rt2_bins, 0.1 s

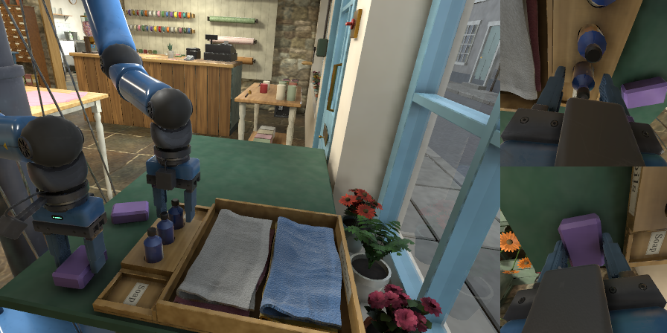R 363 -325 813, 0 0 -100, 100 5 0, 54. L 480 -178 840, 0 0 -100, -100 1 0, 54. Base. Camera 706 -673 1189, -13 91 -40, 98 17 6

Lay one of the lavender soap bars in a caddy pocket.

0 128 127 132 128 128 125 119 128 128 135 128 128 128 108 128 128 128
